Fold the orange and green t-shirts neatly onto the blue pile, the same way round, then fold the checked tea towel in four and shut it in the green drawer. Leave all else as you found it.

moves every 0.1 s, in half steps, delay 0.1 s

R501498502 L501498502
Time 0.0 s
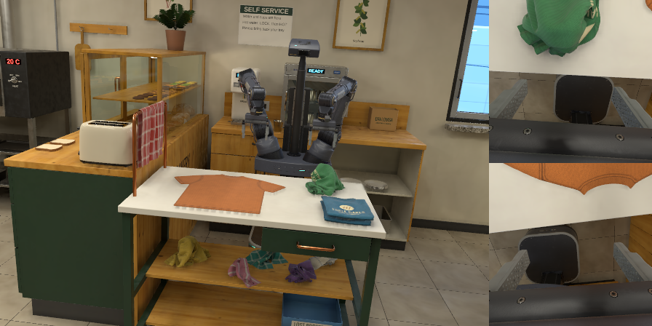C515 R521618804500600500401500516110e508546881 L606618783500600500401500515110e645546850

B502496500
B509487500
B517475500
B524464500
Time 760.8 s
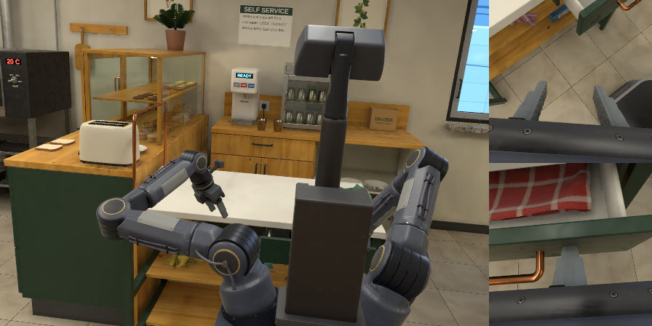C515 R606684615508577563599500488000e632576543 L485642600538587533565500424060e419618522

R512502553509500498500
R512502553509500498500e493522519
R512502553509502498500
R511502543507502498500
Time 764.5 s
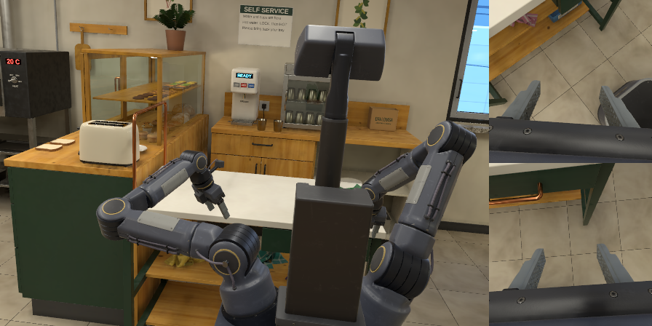C515 R610651592506589545599500487067e630550509 L485642600538586533565500424077e419618522

R509450448489500503500
R505470468493500502500
R501490488
R501500498498500499500
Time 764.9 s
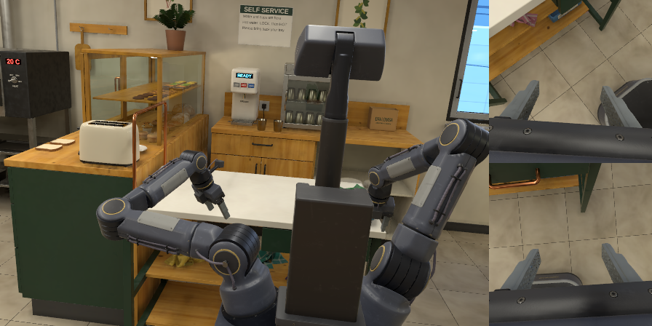C515 R611641583505592538599500487079e631547497 L485642600538586533565500424080e419618522

hold
hold
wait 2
R502500499
R504500499
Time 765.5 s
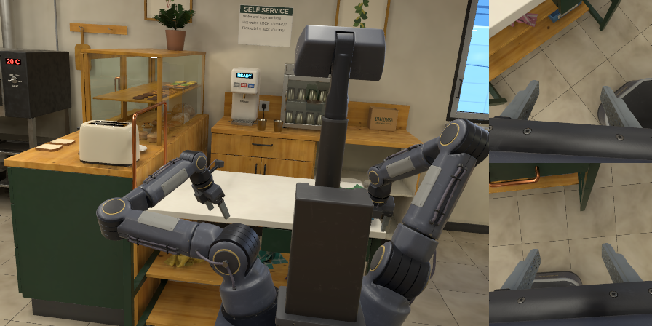C515 R611642583505593537599500487079e631547497 L485642600538586533565500424080e419618522

hold
hold
hold
hold
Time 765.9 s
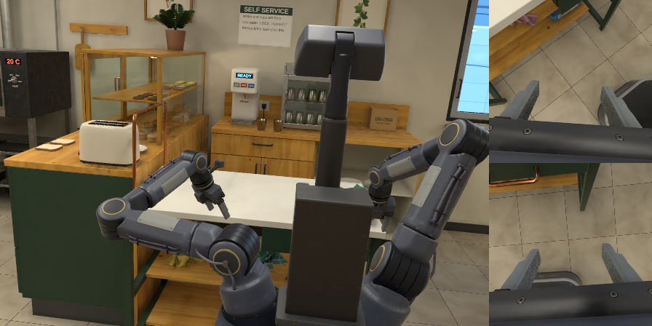C515 R612642583505593537599500487079e631547497 L485642600538586533565500424080e419618522

hold
hold
hold
hold
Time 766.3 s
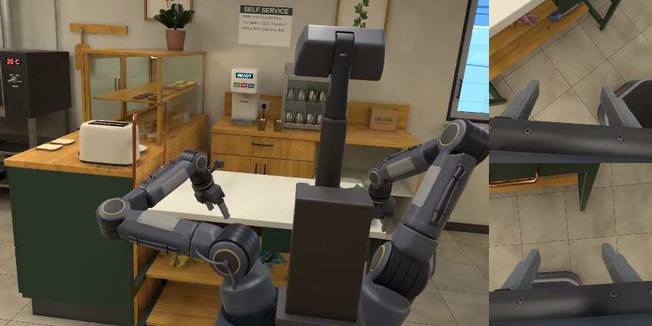C515 R612642583505593537599500487079e631547497 L485642600538586533565500424080e419618522

hold
hold
hold
hold
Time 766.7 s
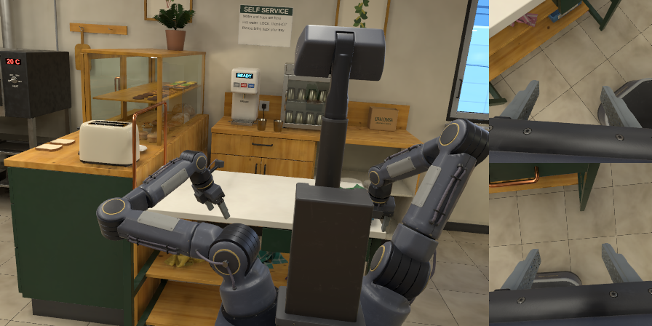C515 R612642583505593537599500487079e631547497 L485642600538586533565500424080e419618522

done
